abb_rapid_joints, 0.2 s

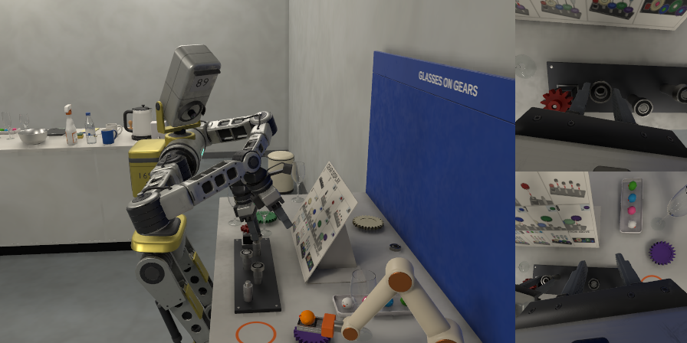R joints 104 97 -86 133 -90 76 23, 368 -337 236, 48 13 -87, 27 -96 0, 52. L joints 103 -14 -108 105 -97 71 111, 290 -123 91, 26 -4 -97, -15 -99 0, 39. Torso joints 412. Base. Camera 281 -1529 769, 1 95 -31, 100 -2 -2
T_ROB_R: MoveAbsJ [104.3,96.7,-86.4,133.4,-90.5,76.2,22.5], vmax, fine, tool0;
T_ROB_R: g_MoveTo 52.0;
T_ROB_L: MoveAbsJ [103.4,-13.8,-108.3,104.6,-97.3,71.3,111.4], vmax, fine, tool0;
T_ROB_L: g_MoveTo 38.8;
Set_torso [412.2];
Set_base [0.0,0.0,0.0];

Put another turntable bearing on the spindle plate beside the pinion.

T_ROB_L: MoveAbsJ [103.0,-13.9,-108.6,104.1,-97.1,71.2,110.9], vmax, fine, tool0;
T_ROB_L: g_MoveTo 28.9;
Set_base [-0.1,0.0,0.0];
